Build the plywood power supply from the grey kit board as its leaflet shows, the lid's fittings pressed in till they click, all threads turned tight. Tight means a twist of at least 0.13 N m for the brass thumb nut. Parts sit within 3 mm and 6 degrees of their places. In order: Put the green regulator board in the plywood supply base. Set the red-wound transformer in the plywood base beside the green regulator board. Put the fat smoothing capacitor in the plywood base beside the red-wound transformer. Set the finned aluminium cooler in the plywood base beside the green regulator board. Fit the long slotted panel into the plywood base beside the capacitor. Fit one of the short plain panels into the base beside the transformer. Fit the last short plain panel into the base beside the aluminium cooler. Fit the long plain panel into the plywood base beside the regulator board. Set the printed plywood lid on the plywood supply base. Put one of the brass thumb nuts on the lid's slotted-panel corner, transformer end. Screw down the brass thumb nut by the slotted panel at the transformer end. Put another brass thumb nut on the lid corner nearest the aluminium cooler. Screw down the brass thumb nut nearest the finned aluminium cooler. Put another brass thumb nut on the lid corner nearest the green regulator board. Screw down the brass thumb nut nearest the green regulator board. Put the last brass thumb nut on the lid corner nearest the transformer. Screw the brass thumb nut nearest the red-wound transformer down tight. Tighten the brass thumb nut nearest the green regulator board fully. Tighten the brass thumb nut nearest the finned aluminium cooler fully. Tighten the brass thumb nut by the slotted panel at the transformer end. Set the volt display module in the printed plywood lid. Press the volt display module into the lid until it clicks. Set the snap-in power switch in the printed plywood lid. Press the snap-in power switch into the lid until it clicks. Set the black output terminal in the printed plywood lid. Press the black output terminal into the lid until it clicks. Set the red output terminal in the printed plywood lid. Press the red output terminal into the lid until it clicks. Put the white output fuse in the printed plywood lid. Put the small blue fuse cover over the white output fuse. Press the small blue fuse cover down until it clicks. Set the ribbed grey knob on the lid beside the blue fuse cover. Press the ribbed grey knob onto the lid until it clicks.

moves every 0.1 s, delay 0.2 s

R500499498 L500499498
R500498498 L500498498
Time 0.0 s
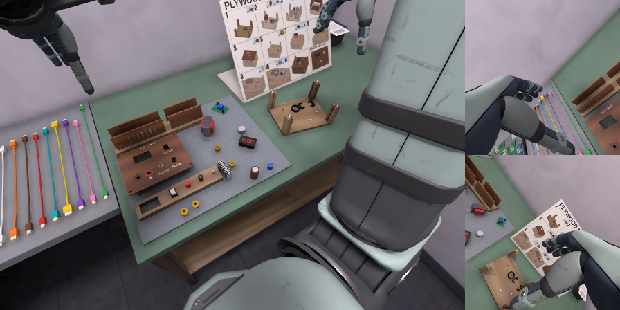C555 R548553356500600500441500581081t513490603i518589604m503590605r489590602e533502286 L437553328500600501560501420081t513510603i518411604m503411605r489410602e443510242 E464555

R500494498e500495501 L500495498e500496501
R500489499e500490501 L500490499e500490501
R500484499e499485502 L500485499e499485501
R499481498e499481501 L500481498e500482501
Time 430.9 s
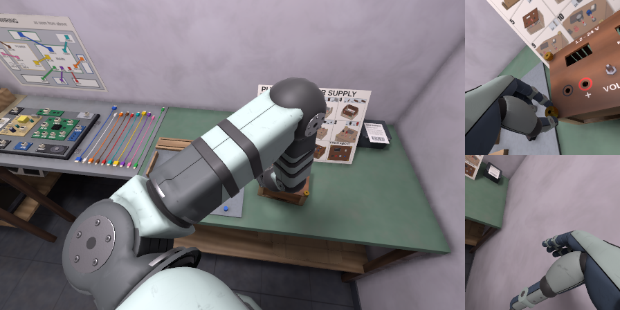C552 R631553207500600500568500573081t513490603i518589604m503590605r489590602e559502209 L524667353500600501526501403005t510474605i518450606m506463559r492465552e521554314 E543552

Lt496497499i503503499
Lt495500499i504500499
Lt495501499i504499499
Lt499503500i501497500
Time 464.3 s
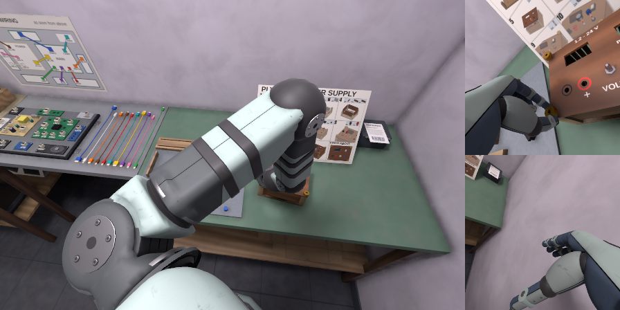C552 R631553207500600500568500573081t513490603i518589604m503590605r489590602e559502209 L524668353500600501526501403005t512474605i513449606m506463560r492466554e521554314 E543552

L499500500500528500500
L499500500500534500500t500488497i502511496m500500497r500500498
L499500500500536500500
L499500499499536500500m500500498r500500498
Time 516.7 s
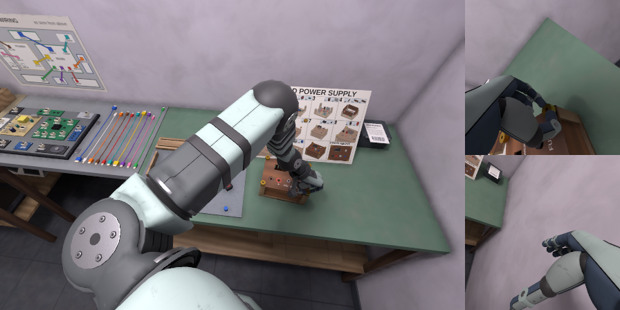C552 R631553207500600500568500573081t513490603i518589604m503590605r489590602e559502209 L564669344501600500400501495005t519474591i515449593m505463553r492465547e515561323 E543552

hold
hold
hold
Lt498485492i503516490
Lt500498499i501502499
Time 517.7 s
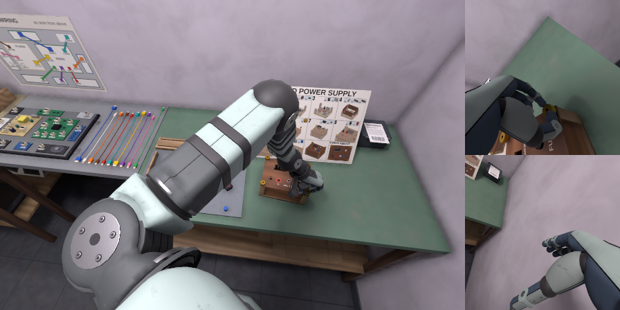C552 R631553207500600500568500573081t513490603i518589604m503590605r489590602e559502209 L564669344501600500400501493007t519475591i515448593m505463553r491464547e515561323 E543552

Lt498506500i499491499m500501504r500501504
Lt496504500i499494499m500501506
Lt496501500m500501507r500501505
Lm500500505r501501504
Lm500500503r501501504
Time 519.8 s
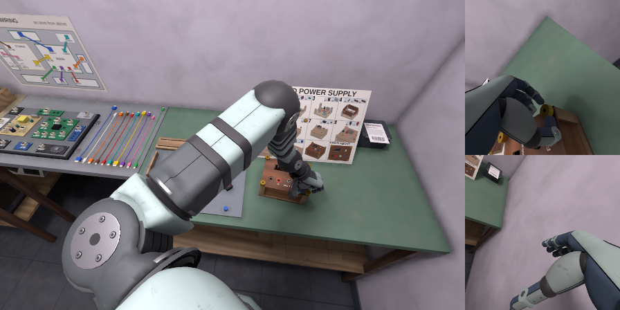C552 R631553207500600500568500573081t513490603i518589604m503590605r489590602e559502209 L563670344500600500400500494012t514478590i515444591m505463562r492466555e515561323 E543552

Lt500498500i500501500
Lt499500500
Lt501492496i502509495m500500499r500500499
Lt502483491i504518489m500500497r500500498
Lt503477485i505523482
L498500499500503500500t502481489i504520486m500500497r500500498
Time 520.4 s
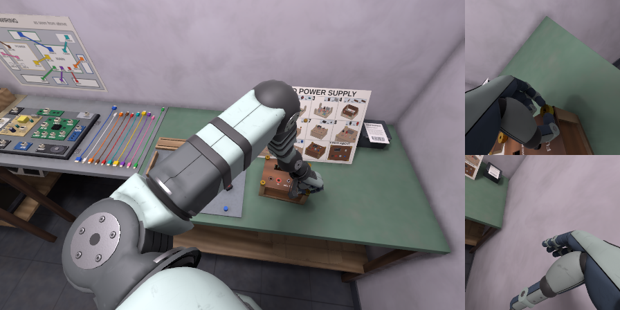C552 R631553207500600500568500573081t513490603i518589604m503590605r489590602e559502209 L563670344500600500400500494006t515474590i515448592m505463562r492466555e515561323 E543552

L498500500500507500500t502483491i504518489m500500497r500500498
L498500500500510499500t501488494i503514492r500500498
L498500499500512499500t501487493i503516491m500500497r500500498
L498500499500512500500t501484491i504518489r500500498
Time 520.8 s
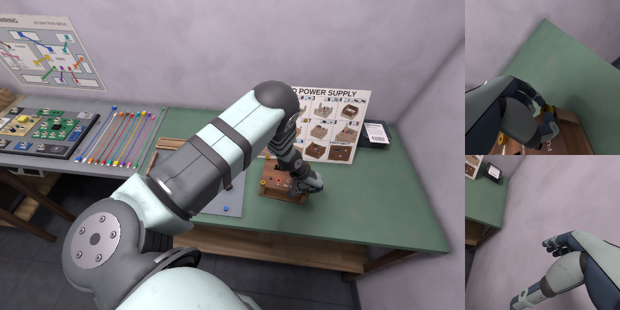C552 R631553207500600500568500573081t513490603i518589604m503590605r489590602e559502209 L563670344500600500400500498006t515474590i515448592m505463558r492466552e515562323 E543552

L499500499500512500500t501482489i505520486m500500498r500500498
L498500499500512500500t500480487i505522484m500500498r500500498
L498500499499512500500t500477485i506523482m500500498r500500498
L498500499499512500500i506524481r500499498
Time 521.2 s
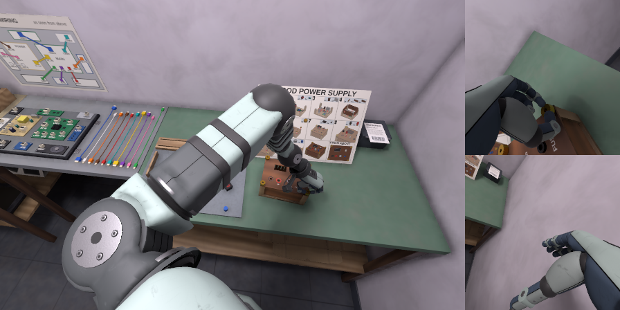C552 R631553207500600500568500573081t513490603i518589604m503590605r489590602e559502209 L563670344500600500401500515005t518474590i515449592m505463555r492466550e514564324 E543552

L498500499500512500500m500499498
L498500499500512500500m500499499
L498500499500512500500
L498500498500510500500t497477484i506524480r499499499
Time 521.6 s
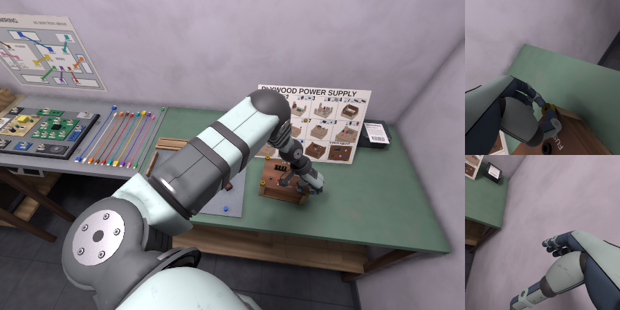C552 R630553207500600500568500573081t513490603i518589604m503590605r489590602e559502208 L563669344500600500405500532005t520473590i515449592m505463553r492465548e513568326 E543552

hold
hold
hold
hold
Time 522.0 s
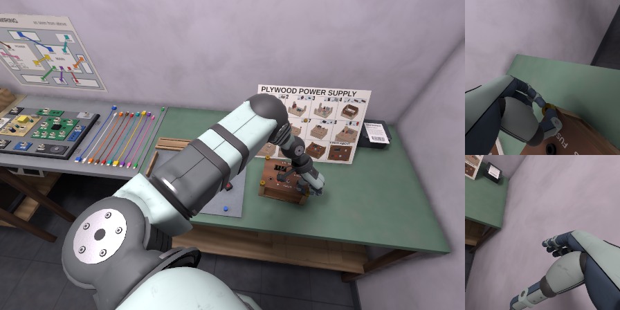C552 R630553207500600500568500573081t513490603i518589604m503590605r489590602e559502209 L563669343500600500410500544005t521473590i515449592m505462553r491464547e512570326 E543552

Lt497485492i504516490
Lt499497499i500503499
Lt500501500i500499500
hold
Lt500502500i500499500
L499500500t500502500i500499500
Lt500505500i499496500
Lt497507501i499492499m500501504r500501503
Lt495505500m500500505r500501504
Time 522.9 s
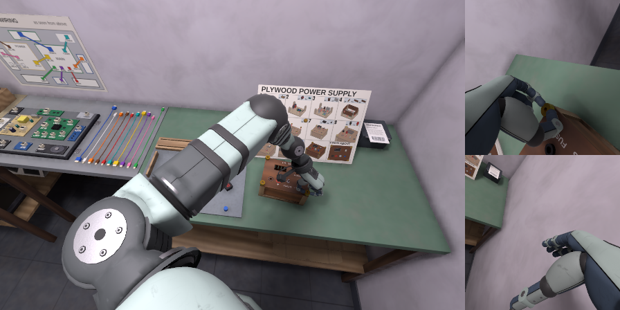C552 R631553207500600500568500573081t513490603i518589604m503590605r489590602e559502209 L563670343499600500410500544008t521475590i515447592m505462553r491464547e512571326 E543552

Lt495502500i500497499m500500505r500500506
Lt496500500m500500505r500501505
Li500501500m500501504r501501504
Li500501500m500501504r501501503
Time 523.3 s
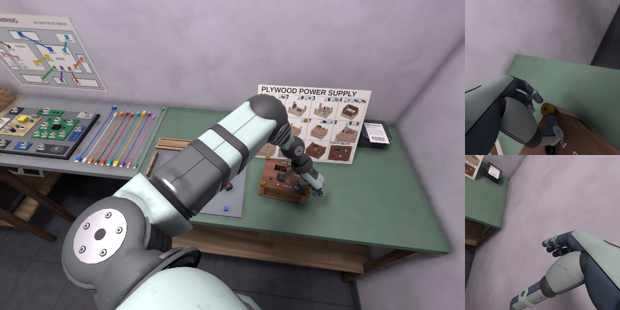C552 R631553207500600500568500573081t513490603i518589604m503590605r489590602e559502209 L563670343500600500410500544016t516480591i514440591m505462558r491465551e513571326 E543552

hold
Lr500500501
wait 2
L499499499500495500500
L499499499500487500500
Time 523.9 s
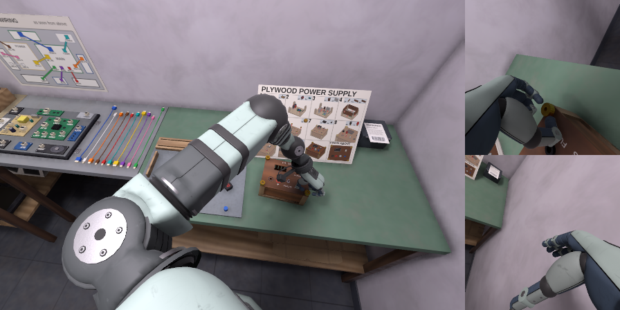C552 R631553207500600500568500573081t513490603i518589604m503590605r489590602e559502209 L563670343500600500410500544015t514480591i514441591m505464562r492466555e512571326 E543552

L498499499500475500500
L498499499500465500500
L498499499500460500500
L498499498501458500500
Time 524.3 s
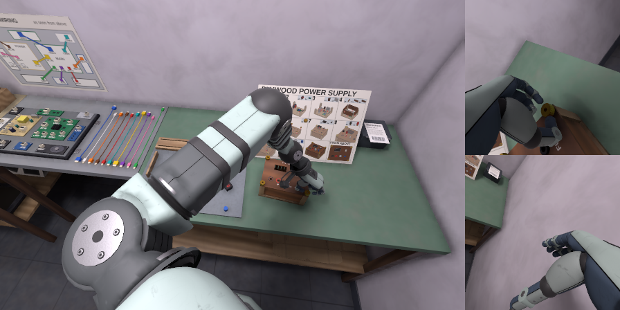C552 R631553207500600500568500573081t513490603i518589604m503590605r489590602e559502208 L563670343500600500402500520015t514480591i514441591m505464562r492466555e513566325 E543552

L498499498501459500500
L498499499500461500500
L499500500500461500500
L499500500501461501500
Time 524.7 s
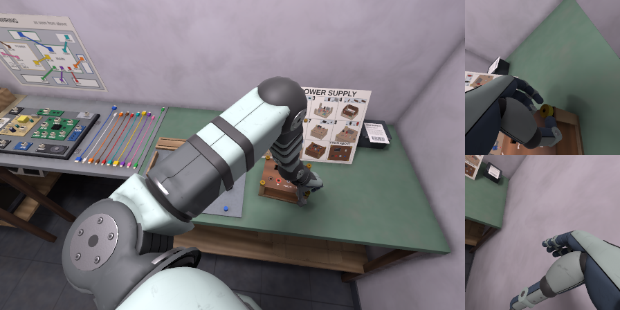C552 R631553207500600500568500573081t513490603i518589604m503590605r489590602e559502209 L563670343500600500408500461015t514480591i514441591m505464562r492466555e517558320 E543552

L498499500501470501500
L498498500500481500500
L498499501500491500500
L498500500500497500500
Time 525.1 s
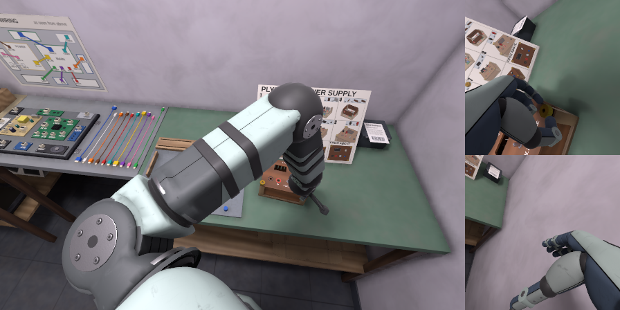C552 R631553207500600500568500573081t513490603i518589604m503590605r489590602e559502209 L563670343500600500437500422015t514480591i514441591m505464562r492466555e521557315 E543552

L498500500
hold
Lt500498500i500502500
Lt500495499i501505500
hold
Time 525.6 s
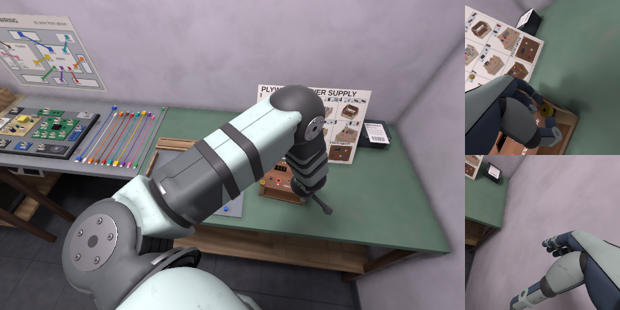C552 R631553207500600500568500573081t513490603i518589604m503590605r489590602e559502209 L563670343500600499441500419015t514480591i514441591m505464562r492466555e522557314 E543552

Lt500496500i501505500
Li500505500
Li500501500
Lt500498500i500499500
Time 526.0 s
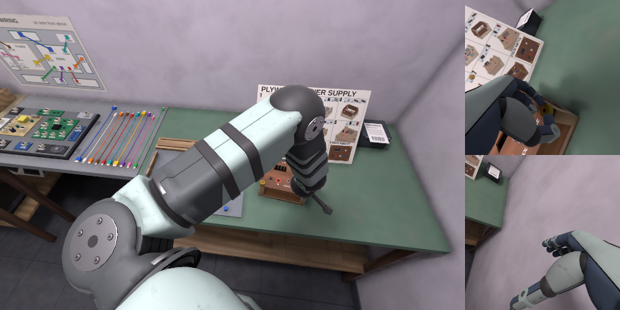C552 R631553207500600500568500573081t513490603i518589604m503590605r489590602e559502209 L563670343500600499441500419008t515475590i515446592m505464562r492466555e522557314 E543552

Lt500497500
hold
Lt500499499i500504499
L499500500500501500500t500498498i500505498m500500499r500500499
L499500500500505500500m500500498r500500498
L498500500500509500500t501497498i501505498m500500497
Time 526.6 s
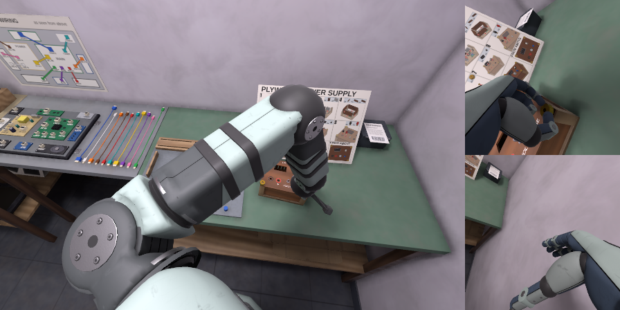C552 R631553207500600500568500573081t513490603i518589604m503590605r489590602e559502209 L563669343500600499441500419005t515473591i515447592m505464562r492466555e522557314 E543552

L498500500500511500500t501496498r500500498
L498500500500512500500t500495498m500500498r500500498
L499500499500512499500i501506498m500500498
L499500499500512499500t499494497i501507497r500499498
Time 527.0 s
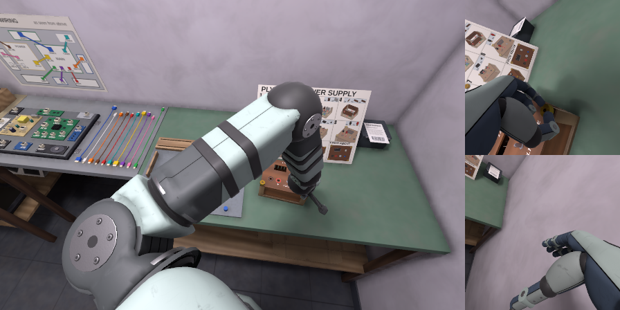C552 R631553207500600500568500573081t513490603i518589604m503590605r489590602e559502209 L563670343500600500431500428005t516473590i515447591m505463559r492466553e521557315 E543552

L499500500500512500500t499493497
L499500500500512500500i502508496
L499500500500512500500t499492497i502509496
L499500500500512500500i502510495
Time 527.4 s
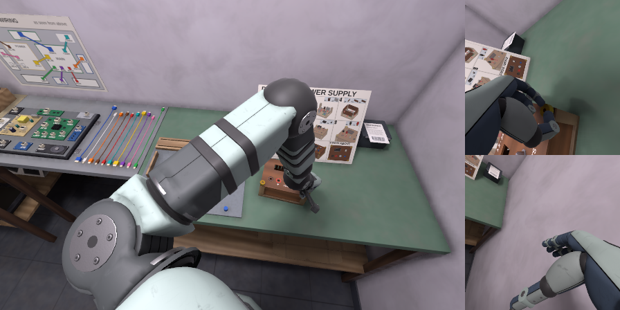C552 R631553207500600500568500573081t513490603i518589604m503590605r489590602e559502209 L563670343500600500419500441005t516473590i515447592m505463558r492465551e519556317 E543552

L498500500500512500500t499491496
L498500500499512500500t499490496i502510495
L499500500499512500500t499490495i502511494m500500499
L499500500500512499500
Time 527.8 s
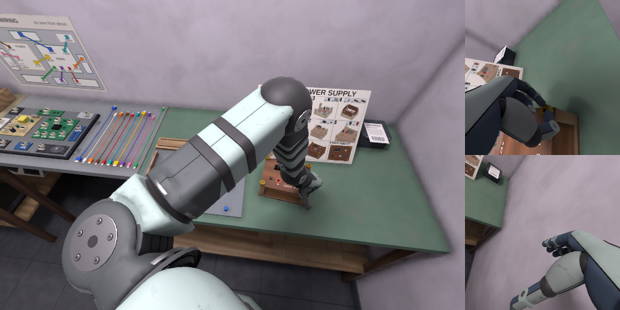C552 R631553207500600500568500573081t513490603i518589604m503590605r489590602e559502209 L563670343500600500410500456004t517473590i515448592m505463558r492465551e518557319 E543552

L499500500500512499500t498488494i502512493
L498500500500512500500
L499500500500512500500t497487494i502513493r500500499
L498500501500511500500t498487493i501514492
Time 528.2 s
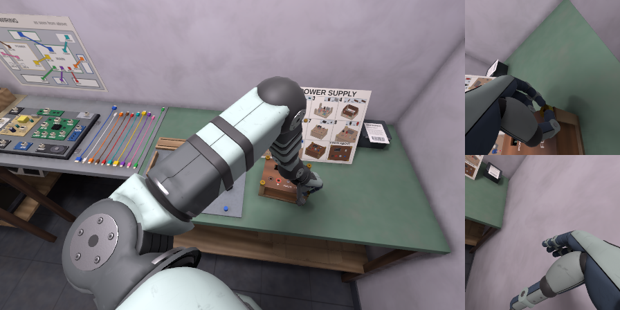C552 R631553207500600500568500573081t513490603i518589604m503590605r489590602e559502209 L563669343500600500404500472004t518473590i516448592m505463557r492465551e517558321 E543552

L498500501500509500500
L498500502500506500500t498486492i503515491m500499499
L498500502500504500500t498485491i503516490
L498500501500503500500
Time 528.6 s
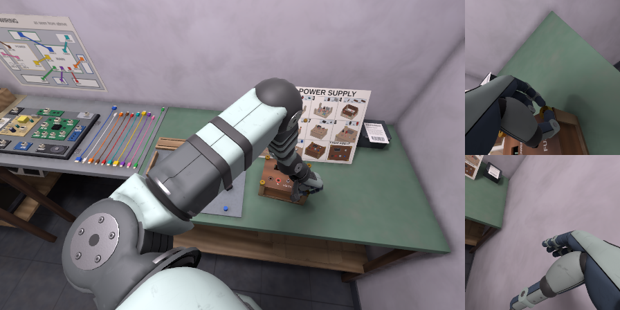C552 R631553207500600500568500573081t513490603i518589604m503590605r489590602e559502209 L563669343500600500401500487004t517472590i515448592m505463557r492465550e515560322 E543552

L498500500500504500500
L498500501500504500500t498483490i502517489m500500499r500499499
hold
Lt499482489i502518488
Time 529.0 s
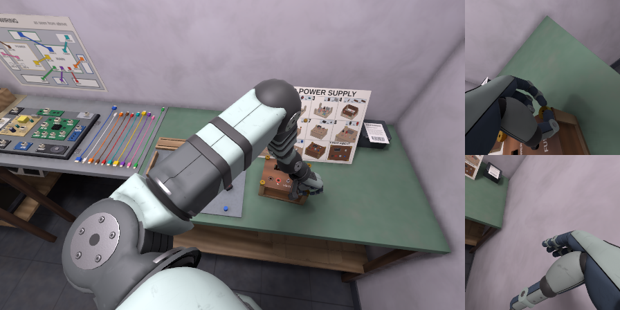C552 R631553207500600500568500573081t513490603i518589604m503590605r489590602e559502209 L563670343499600499400499493003t516472590i517449591m505462556r492465550e515560323 E543552

hold
Lt501481489i504519487m500500499r500500499
L499500500500500500500
Lt501480487i504520485
hold
L498500501t502479486i505521484
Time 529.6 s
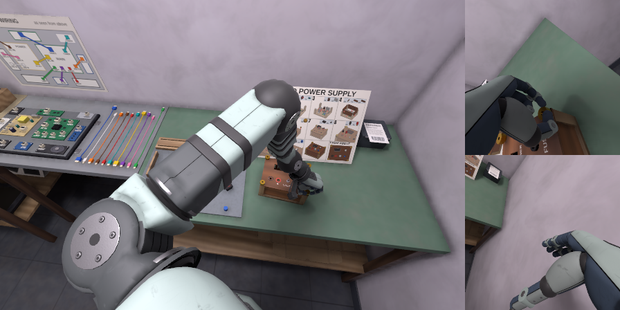C552 R631553207500600500568500573081t513490603i518589604m503590605r489590602e559502209 L563669342499600499400499494003t515471590i515449592m505463554r492464548e515561323 E543552

L499499500
hold
Lt502478485i505522483m500500499r500500499
hold
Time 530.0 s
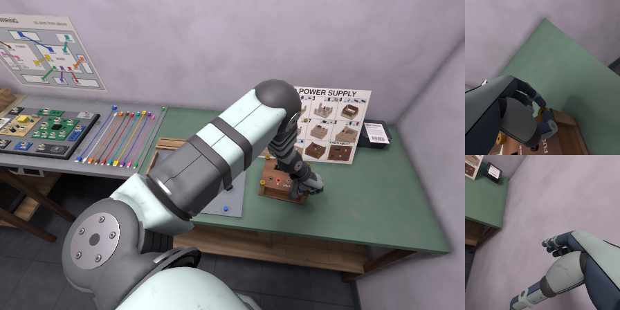C552 R631553207500600500568500573081t513490603i518589604m503590605r489590602e559502209 L563669342499600499400499494003t515471590i515449592m505463554r492464548e515560322 E543552

hold
Lt500489494i502512493
Lt500501500i499500500m500500501r500500501
Li500499500
Lt500501500
Lt500502500i500498500
Lt500502500i500498500
Lt499506500i499495500m500500501
Lt499507500i499494500m500501504r500501504
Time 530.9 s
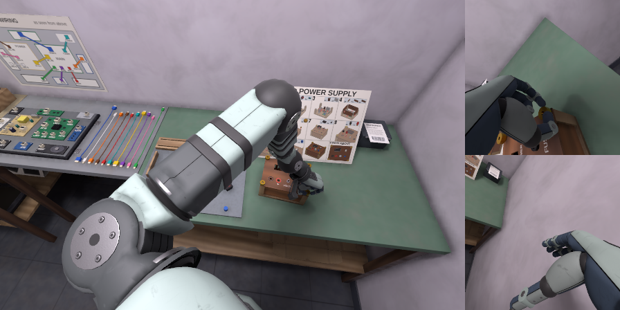C552 R631553207500600500568500573081t513490603i518589604m503590605r489590602e559502209 L563669342499600499400499494005t515473591i515448592m505463554r492464548e515560322 E543552

Lm500500505
Lt500503500m500500505r500501505
Lm500500504r500501504
Lm500500503
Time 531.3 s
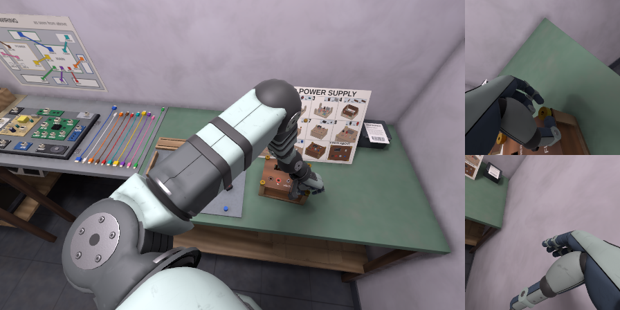C552 R631553207500600500568500573081t513490603i518589604m503590605r489590602e559502209 L563669342499600499400499494014t514479590i514442592m505463558r492465551e515560322 E543552

hold
Lm500500501r500500501
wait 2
L498500502500495499500
L498500504501488499500
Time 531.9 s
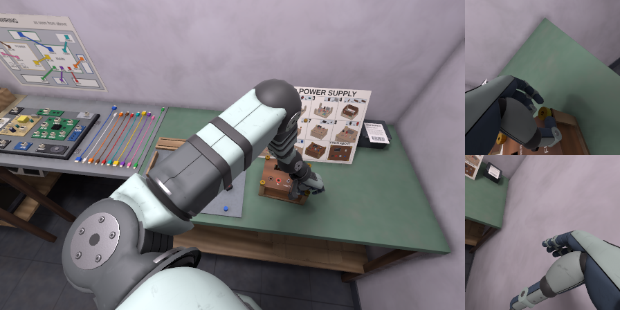C552 R631553207500600500568500573081t513490603i518589604m503590605r489590602e559502209 L563669342499600499400499494015t514480591i514441592m505463562r492466555e515560322 E543552

L498500504501478500500
L498500502500469500500
L498500501500465500500
L498499501501466500500
